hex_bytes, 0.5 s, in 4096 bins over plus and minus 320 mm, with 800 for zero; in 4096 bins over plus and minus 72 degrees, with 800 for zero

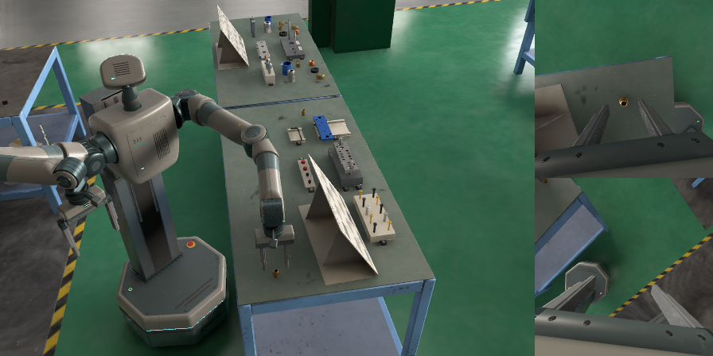R -581 1050 1030, 0 100 0, -68 0 -74, 128. L -38 1295 1111, 0 100 0, -99 0 -13, 67. Base. Camera 1360, -3 63 78, 100 5 0

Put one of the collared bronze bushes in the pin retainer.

8008008008008008000007FC7FD8028008008007A0800800800
